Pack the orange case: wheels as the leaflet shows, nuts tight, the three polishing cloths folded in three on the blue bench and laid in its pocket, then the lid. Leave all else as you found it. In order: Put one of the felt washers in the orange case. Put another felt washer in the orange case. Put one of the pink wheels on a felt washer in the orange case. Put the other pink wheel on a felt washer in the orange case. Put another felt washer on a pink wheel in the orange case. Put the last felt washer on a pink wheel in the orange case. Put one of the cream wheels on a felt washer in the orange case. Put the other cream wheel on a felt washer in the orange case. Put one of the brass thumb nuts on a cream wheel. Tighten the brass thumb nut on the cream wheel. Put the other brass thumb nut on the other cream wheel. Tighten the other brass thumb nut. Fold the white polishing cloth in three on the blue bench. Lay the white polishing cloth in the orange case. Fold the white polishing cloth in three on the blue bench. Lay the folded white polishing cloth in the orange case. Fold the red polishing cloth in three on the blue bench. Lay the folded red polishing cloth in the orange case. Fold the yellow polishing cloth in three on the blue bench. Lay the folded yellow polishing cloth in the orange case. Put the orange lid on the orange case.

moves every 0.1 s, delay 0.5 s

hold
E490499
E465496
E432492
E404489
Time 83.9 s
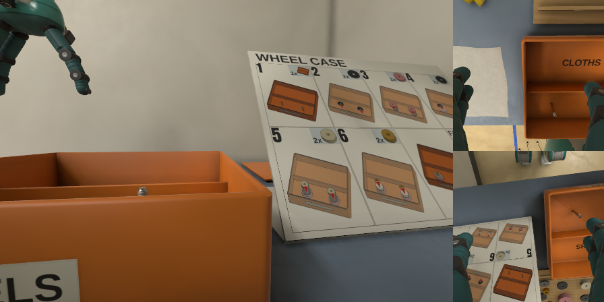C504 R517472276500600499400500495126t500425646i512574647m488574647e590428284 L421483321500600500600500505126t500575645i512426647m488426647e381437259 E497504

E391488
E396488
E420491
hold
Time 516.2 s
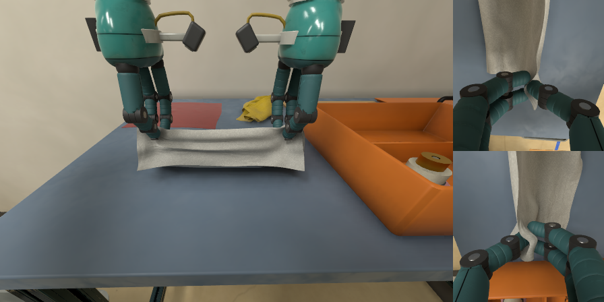C532 R518526306500600500497500600000t500494643i512507645m488507645e588457279 L468525305500600501502501400000t500507643i512494644m488494644e399465277 E500532

R500504505497501499500 L500503506497501500500
R500505507497500499500 L500505507497501500500
R499506508497500500500 L499506507497500500500
R500507509497500500500 L499507508496500500500
R500508509496500500500 L500508509496500500500
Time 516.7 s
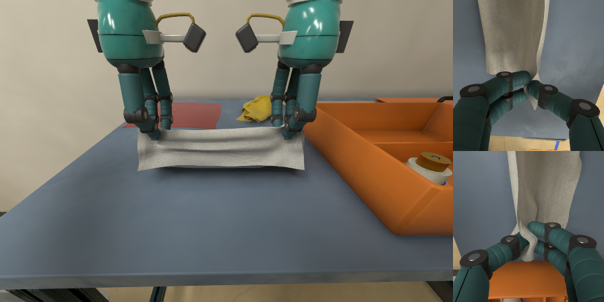C532 R518526306500600499497501600000t500494643i512507645m488507645e587457280 L468526305500600500502500400000t500507643i512494644m488494644e399465277 E500532

R500508509496500500500 L500509509497500500500
R500508510497500500500 L500509509497500499500
R500508509497500500500 L500508509496500499500
R500509508496500500500 L500509509496500500500
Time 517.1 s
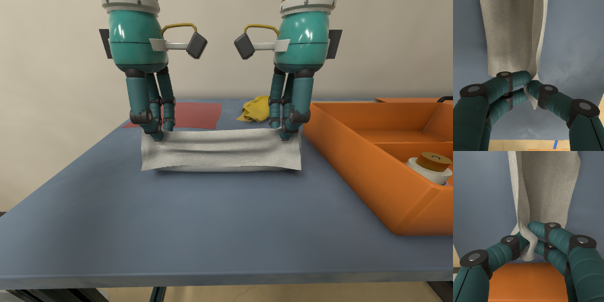C532 R518528309501600495498505600000t500494643i512507645m488507645e585459281 L468528308500600495502495400000t500507643i512494644m488494644e401466278 E500532

R500509509496500500500 L500509509496500500500
R500509509497500500500 L500509509497500500500
R500508509497500500500 L500509508497500500500
R500508509496500500500 L500509508496500500500
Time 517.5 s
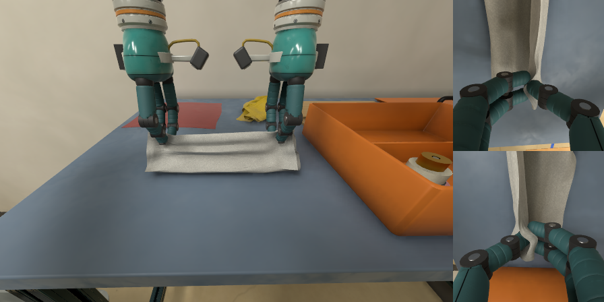C532 R518532314501599489498511599000t500494643i512507645m488507645e580463282 L468532312501599489502489401000t500507643i512494644m488494644e405470279 E500532

R499509508497500500500 L500509508496500500500
R499509507497500500500 L499509507497500500500
R500507506 L500507506498500500500
R500505505498500500500 L500506505498500500500
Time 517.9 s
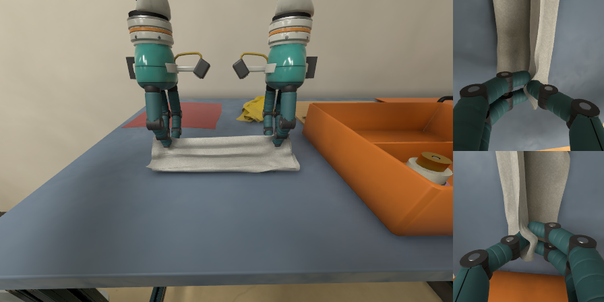C532 R518536317501599483498517599000t500495643i512507645m488507645e576466284 L468536316501599483502483401000t500507643i512494644m488494644e409472281 E500532

R500504503 L500504503
R500503502499500500500 L500503502
L500501502500500500500
hold
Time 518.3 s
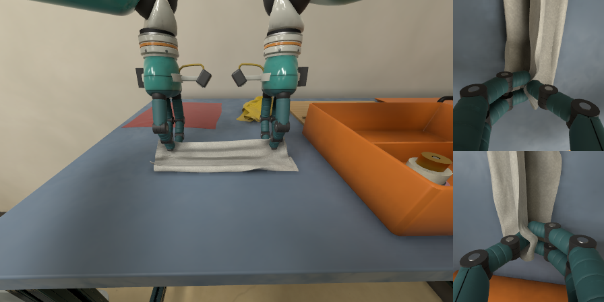C532 R518540321501597478498522597000t500495643i512507645m488507645e572469285 L468540319501597478502478403000t500507643i512494644m488494644e413474282 E500532

hold
hold
hold
hold
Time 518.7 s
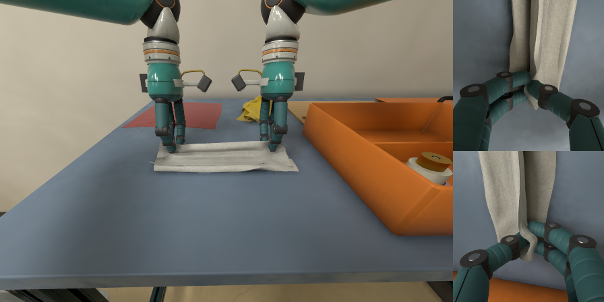C532 R518542322501597476498524597000t500495643i512507645m488507645e570470285 L468541321501597476502476403000t500507643i512494644m488494644e414475282 E500532

hold
Rt500507496i500493497m500494497 Lt500494498i500504499m500504499
Rt500498499i500501499m500502499 Lt500503500i500496500m500496500
Rt500484502i500514501m500514501 Lt500515502i500485502m500485502
Rt500477502i500521501m500521501 Lt500522503i500479502m500479502
Lm500482502
Lt500511501
hold
Li500498500
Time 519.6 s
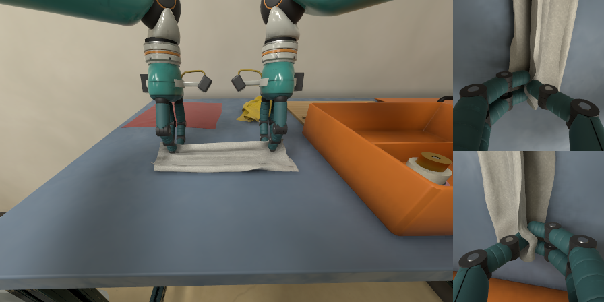C532 R518542322501597476498524597001t500491643i512509645m488509645e570470285 L468541321501597476501476403002t500510643i512490645m488490645e415475282 E500532

hold
R500501501
R500500502 L500500501
R499500502 L500500502
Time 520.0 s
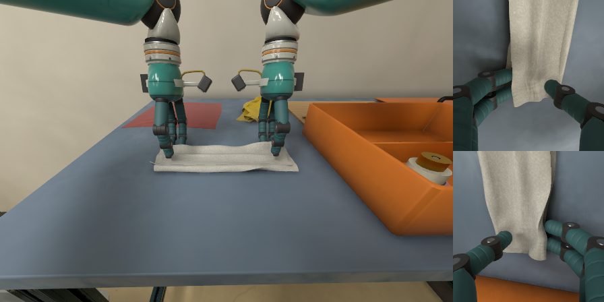C532 R518542322501597476498524597039t500471645i512528646m488528646e570470285 L468541321501597476502476403039t500529646i512473647m488473647e415475282 E500532

R499499503 L500499503
R500498504 L500498504
R500497505 L500498505
R500497505 L500497506
R500497506 L500497506499500500500
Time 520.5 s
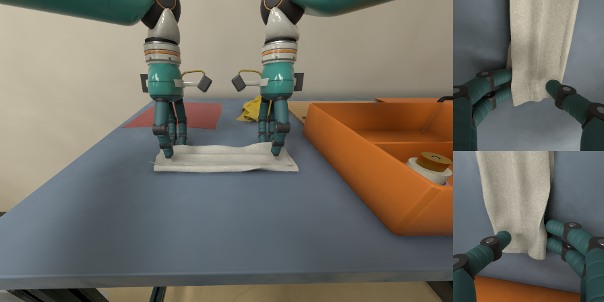C532 R518542323501597476498524597040t500471645i512528646m488528646e569470285 L468541321501597476502476403039t500529646i512472647m488472647e415475282 E500532

R500497507 L500497507
R500498508 L500498508
R500499508 L500498508
R500499508 L500499507
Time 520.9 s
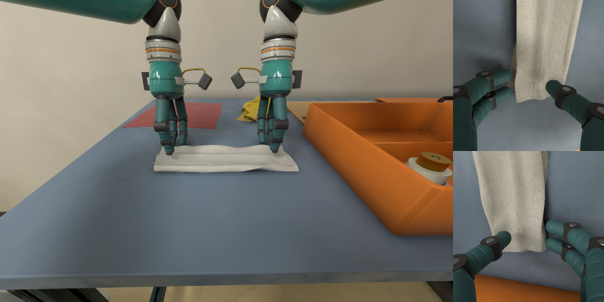C532 R517541324501597476498524597040t500471645i512528646m488528646e568470285 L468540323501597476502476403039t500529646i512472647m488472647e416475283 E500532

R500498508 L500499507
R500499506 L500499507
R500499504
hold
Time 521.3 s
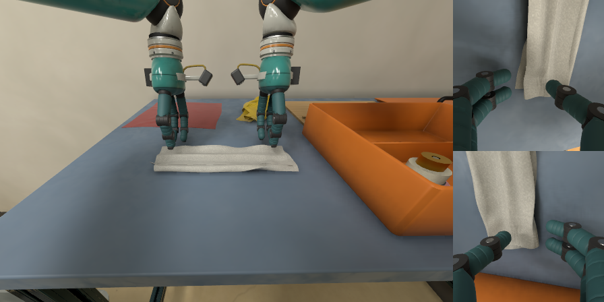C532 R517540327501597476498524597040t500471645i512528646m488528646e566470286 L468539326501597475501475403039t500529646i512472647m488472647e419474284 E500532

hold
hold
R500500498t500497500i500503500m500503500 L500500499501500500500t500503500i500497500m500497500
R500500497501500500500 L500499497502500500500
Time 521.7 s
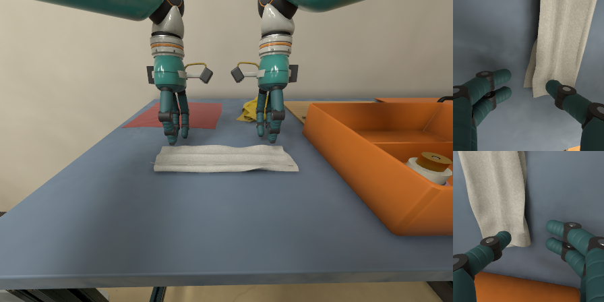C532 R518539331501597476498524597040t500471645i512528646m488528646e562470286 L468539329501597475501475403039t500529646i512472647m488472647e423474284 E500532

R500499495503500500500 L500498495503499500500m500497500
R500498493504500500500 L501498494504499500500
R500497492505500501500e518491498 L501498492505500501500
R500497491506500501500 L501498491506500501500
R499497490506500500500 L501497490506500500500
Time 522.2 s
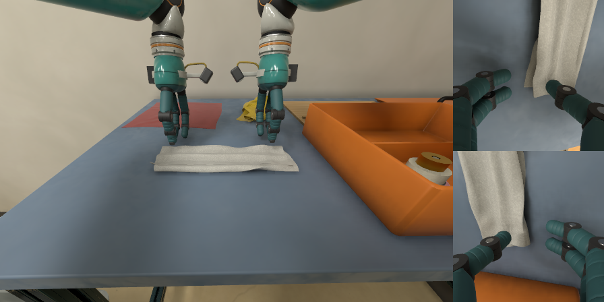C532 R517539330501597476498524597040t500471645i512528646m488528646e562470286 L468539329501597476501476403040t500529646i512472647m488472647e422474284 E500532

R499498489506500500500 L501497490506500500500
R499499489506500500500 L501498490506500500500
R500501489506500500500 L501500489506500500500
R500503489505500500500 L501502488506500500500e487496496
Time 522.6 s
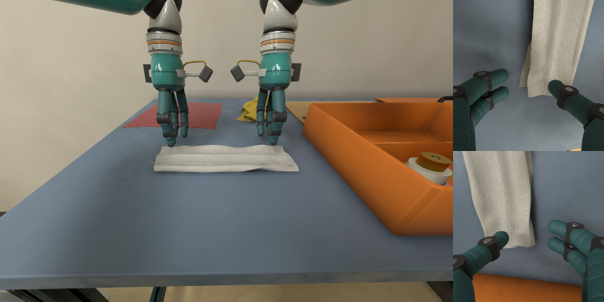C532 R517538327500599483498517599045t500468645i512531646m488531646e571467285 L468538326500599483502483401045t500532646i512469647m488469647e415472283 E500532

R500505489505500500500 L501505489506500500500e489497496
R499507491504500500500 L500507491504500500500
R500508494 L500508494502500500500
R500508496 L500508497
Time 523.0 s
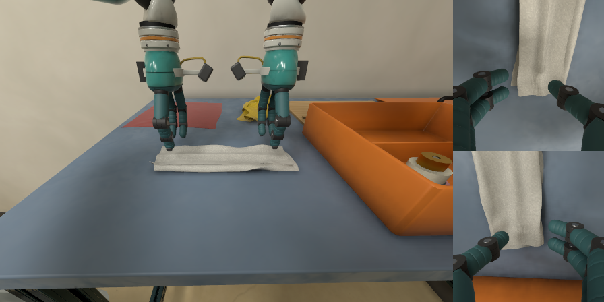C532 R517537323500600491498509600045t500468645i512531646m488531646e576465284 L468537322500600491502491400045t500532646i512469647m488469647e410471281 E500532

R500506499 L500506498
L500503499
R500501500501500501500
hold
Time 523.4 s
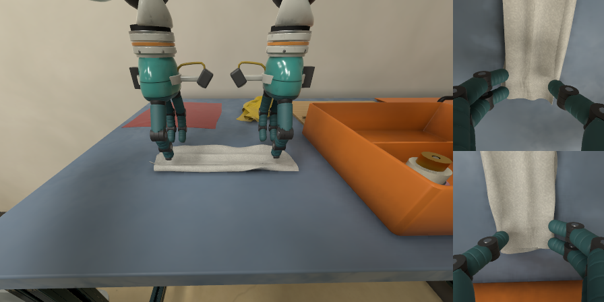C532 R517539319500600499498501600045t500468645i512531646m488531646e580464283 L469539317500600499502499400045t500532646i512469647m488469647e405471280 E500532

R500500500500500500500
hold
R500500500
R500503500 L500503500
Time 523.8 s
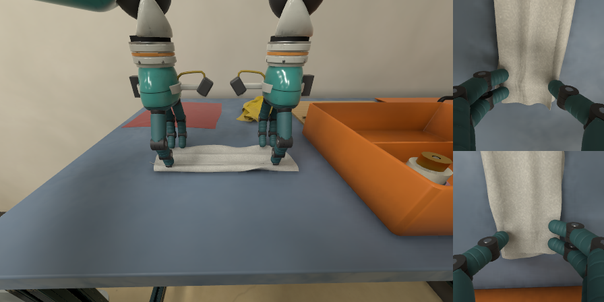C532 R517542318500600499498501600045t500468645i512531646m488531646e581466282 L469541316500600500502500400045t500532646i512469647m488469647e405472279 E500532

R500507500 L500507500
R500508500 L500508500
R500507500 L500507500
R500505500 L500506500
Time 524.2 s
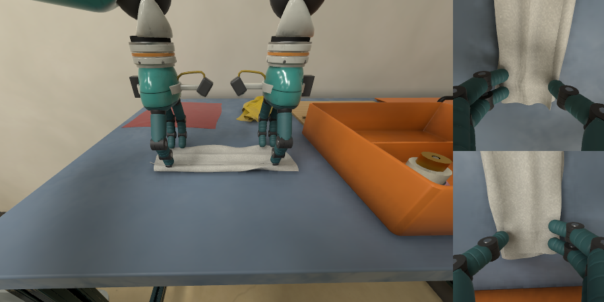C532 R517542318500600500498500600045t500468645i512531646m488531646e581466282 L469541317500600500502500400045t500532646i512469647m488469647e405472279 E500532

Rm500501501
Ri500501501
L500504500i500499500
Ri500502501m500502501
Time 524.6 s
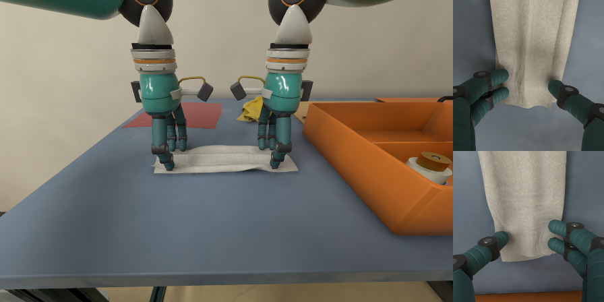C532 R517544318500600500498500600045t500468645i512530646m488530646e580467283 L469543317500600500502500400045t500532646i512470647m488470646e405473279 E500532

Li500498501m500499501
R501503500 L500503500
Lm500498501
Rm500502501
Ri500503501m500503502 Lt500501500
hold
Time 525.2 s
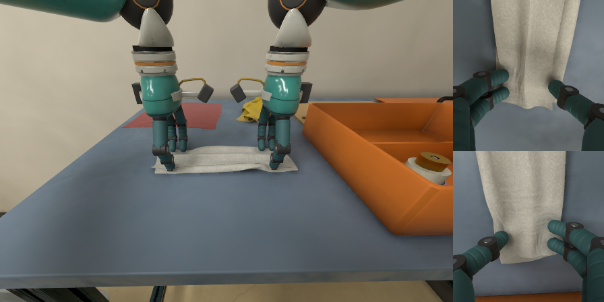C532 R517545318500600501498499600045t500468645i512530646m488530646e580468283 L469544317500600500502500400045t500532645i512470646m488470646e405473280 E500532

R500503500500500500500 L500503500500500500500
L500503500501500500500i500498501
R501503500500500500500 L500503500501500500500
Rm500503501
Ri500502501 L499504500
Rm500503501
Lt500501501i500499500
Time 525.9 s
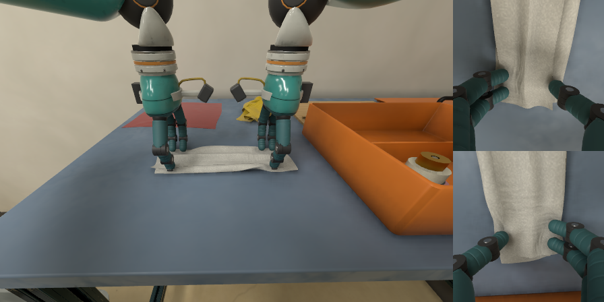C532 R517544318500600501498499600045t500468645i512531647m488530647e581467283 L469544317500600501502501400046t500532645i512469647m488469647e405473280 E500532

hold
Rm500503501
Ri500502500
Rt500503500i500496500m500497500 Lt500496501i500504500m500504500
Rt500510501i500494500m500495500 Lt500495500i500510500m500505500
R500504500500500500500m500494500 Lt500495500i500506500m500505500
Rt500505500i500494500m500494500 L500504501t500494500i500506500m500506500
Rt500503500i500494500m500494500 Lt500495500i500505500m500506500
R501503501i500498499m500499499 Lt500495500
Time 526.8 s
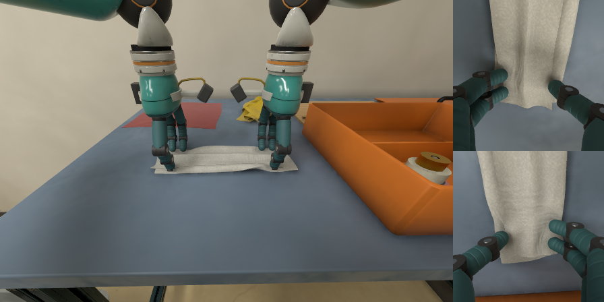C532 R517544318499600502498498600046t500468645i512531647m488531647e581467283 L469544317500600502502502400046t500532645i512468647m488469647e405473279 E500532

Rt500506499i500497499m500497499 L499503500t500497499i500503499m500503499
R501504500t500509497i500495498m500495498 Lt500493498i500506498m500505498
Ri500495499 Lt500492498i500507498m500506498
Rm500495499 L500503501
